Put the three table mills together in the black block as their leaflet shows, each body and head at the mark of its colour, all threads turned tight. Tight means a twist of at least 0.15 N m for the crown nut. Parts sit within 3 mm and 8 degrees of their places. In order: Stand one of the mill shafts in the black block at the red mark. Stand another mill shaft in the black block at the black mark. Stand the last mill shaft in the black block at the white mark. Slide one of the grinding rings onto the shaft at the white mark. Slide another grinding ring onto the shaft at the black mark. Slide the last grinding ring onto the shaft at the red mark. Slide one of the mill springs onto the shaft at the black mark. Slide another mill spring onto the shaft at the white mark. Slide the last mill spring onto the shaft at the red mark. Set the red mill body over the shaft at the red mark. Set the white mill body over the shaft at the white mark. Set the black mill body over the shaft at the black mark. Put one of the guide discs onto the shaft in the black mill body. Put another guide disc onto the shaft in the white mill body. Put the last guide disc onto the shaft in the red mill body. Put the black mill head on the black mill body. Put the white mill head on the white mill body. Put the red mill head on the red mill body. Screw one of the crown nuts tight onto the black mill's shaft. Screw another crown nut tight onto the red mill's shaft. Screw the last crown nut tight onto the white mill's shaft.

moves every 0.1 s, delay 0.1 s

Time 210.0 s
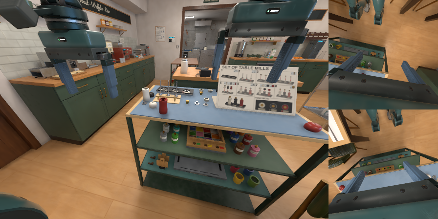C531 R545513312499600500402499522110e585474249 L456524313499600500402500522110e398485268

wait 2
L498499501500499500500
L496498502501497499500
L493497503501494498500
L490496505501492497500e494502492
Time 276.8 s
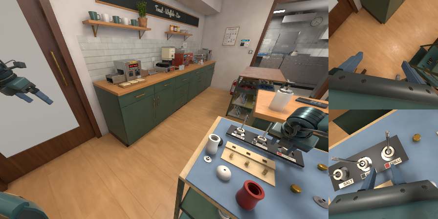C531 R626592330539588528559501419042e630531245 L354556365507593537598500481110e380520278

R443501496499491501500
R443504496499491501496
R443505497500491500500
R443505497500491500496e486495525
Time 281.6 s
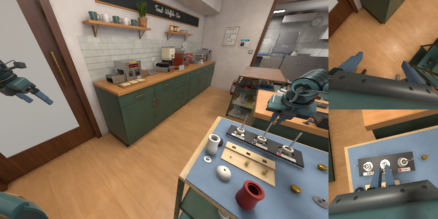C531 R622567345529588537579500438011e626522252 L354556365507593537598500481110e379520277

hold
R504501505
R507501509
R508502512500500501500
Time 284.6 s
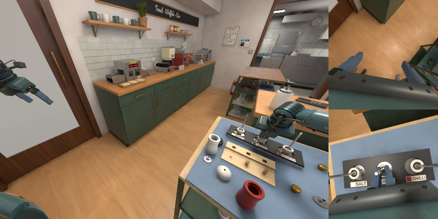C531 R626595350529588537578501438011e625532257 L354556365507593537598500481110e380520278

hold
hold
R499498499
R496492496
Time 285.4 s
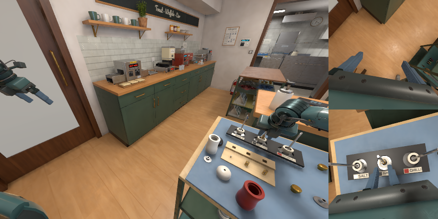C531 R620590344529588537578501438025e626530253 L354556365507593537598500481110e379520277

R461501467500500500503
R460507467e502497494
R460509467
R460510468499500500500
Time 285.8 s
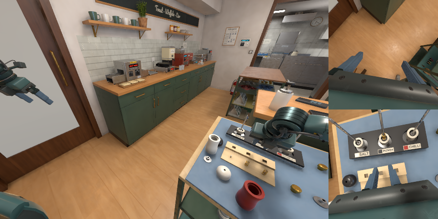C531 R603590330529588538578501438028e629529248 L354556365507593537598500481110e379520278

R462512470
R470510477
R480507484
R490504491
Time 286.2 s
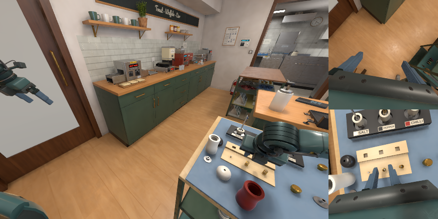C531 R589594319529588537578500438028e628530249 L354556365507593537598500481110e380520277

hold
hold
hold
R503505504
R505511506
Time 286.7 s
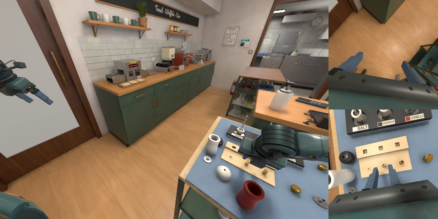C531 R588595318529588537578500438028e628530250 L354556365507593537598500481110e379520277

R506517506
R505519505e498504504
R503516503
R501510501
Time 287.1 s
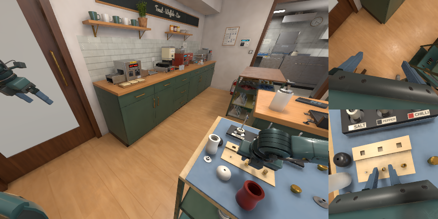C531 R590601320529588537578500438028e628532251 L354555365507593537598500481110e380520278

R500505499
R500502500
hold
R500500500500500500472
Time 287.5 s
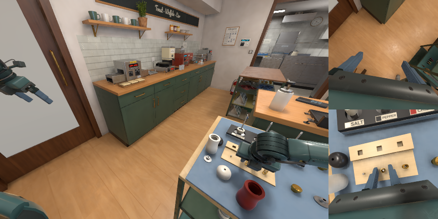C531 R590603320529588537578500438028e627532252 L354555365507593537598500481110e380520278

hold
hold
hold
hold
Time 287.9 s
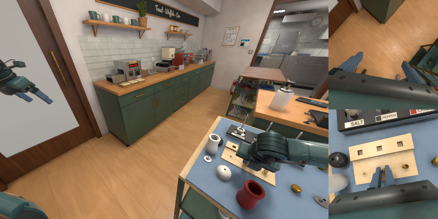C531 R590603320529588537578500438012e627532252 L354555365507593537598500481110e380520278

hold
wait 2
R500489501
R501477503
R505465513
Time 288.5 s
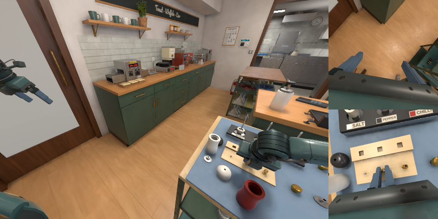C531 R590600320529588537578500438011e627532251 L354555365507593537598500481110e380520278

R509460525
R513460536
R515464542e488484517
R516467545e486485520
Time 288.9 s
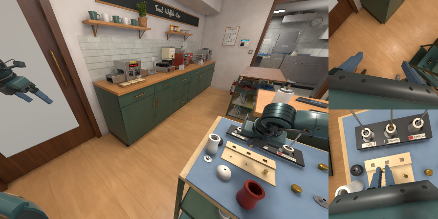C531 R594584332529589537578500438011e626526253 L354555365507593537598500481110e380520278

R516469547501500499500e484488522
R517472547
R517474546
R513479537
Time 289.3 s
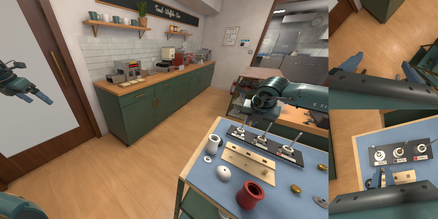C531 R601572351529589536578500438011e619522262 L354556365507593537598500481110e379520277

R509486526
R505493514
hold
hold
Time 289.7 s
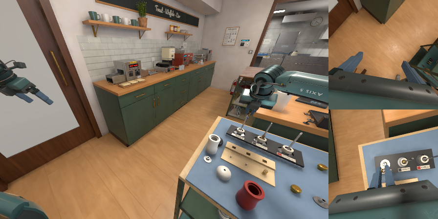C531 R605567361529588537578500438011e613521269 L354556365507593537598500481110e379520277

hold
hold
R504501504
R508502509
R509503512500500501500
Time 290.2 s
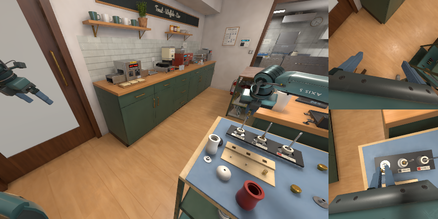C531 R606567362529588537578500438011e613521270 L354556365507593537598500481110e379520278

R508502511501500501500
R505503507
R502505502
R500506500
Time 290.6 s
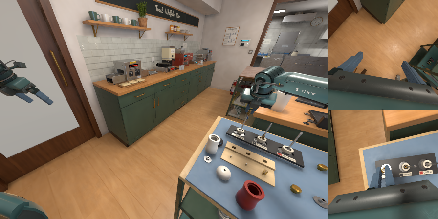C531 R609569366528588538578502438011e611523272 L354556365507593537598500481110e379520278

R500505500
R500503500
hold
hold
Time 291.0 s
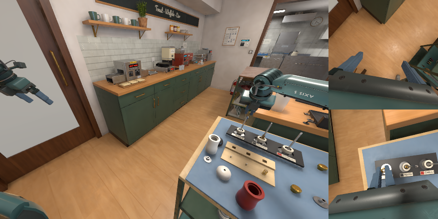C531 R609571366528588538578501438011e611523272 L354556365507593537598500481110e379520277

R500508500
R500516500
R500525500
R500529500
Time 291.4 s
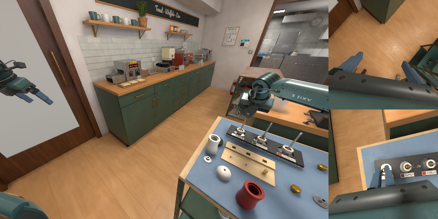C531 R608575366528588538578501438011e612525272 L354556365507593537598500481110e379520277

R500531500
R500530500
R500528500
R499524500e499507502
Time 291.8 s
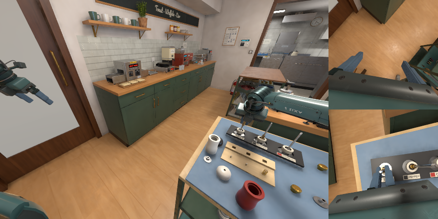C531 R609588366528588538578501438011e612530273 L354556365507593537598500481110e379520277

R499518500
R500510500
R500505499
hold
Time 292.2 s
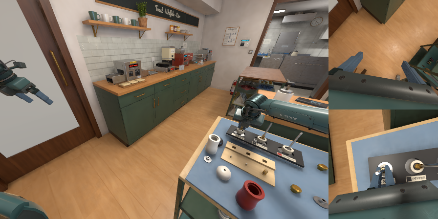C531 R608595366528588538578501438011e612533273 L354556365507593537598500481110e379520277

hold
hold
R500500500500500500514
hold
hold
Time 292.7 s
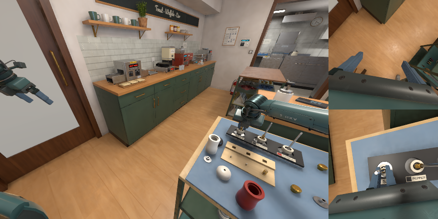C531 R608595366528588538578501438019e612533273 L354556365507593537598500481110e379520278

hold
R499496498
R497489494
R494483484
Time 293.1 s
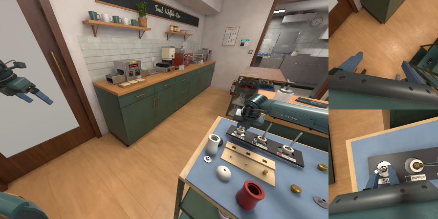C531 R608594365528588538578501438025e612533273 L354556365507593537598500481110e379520277

R491480469
R490484457499500500500
R491491451
R493498449
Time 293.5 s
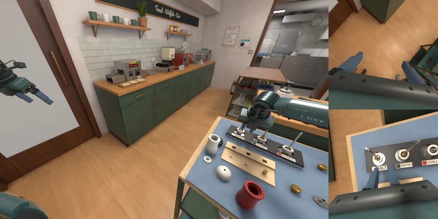C531 R604586351529588538578501438025e619528265 L354556365507593537598500481110e379520278

R494503448e520498465
R495506447499500500503e518501465
R495508448e516504465
R495510449e514508466
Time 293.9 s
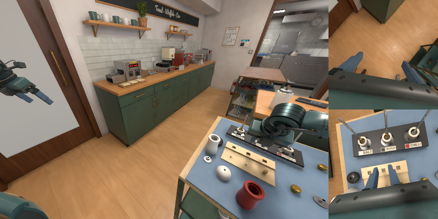C531 R602587329529588538579501438028e628528249 L354556365507593537598500481110e380520278

R495512451e511509468
R496514459
R497516472
R498513485
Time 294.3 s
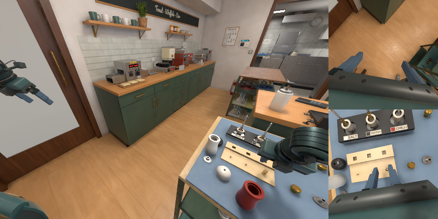C531 R600592311529588538578501438028e633531235 L354556365507593537598500481110e379520278

hold
hold
R500500500
hold
R502503502
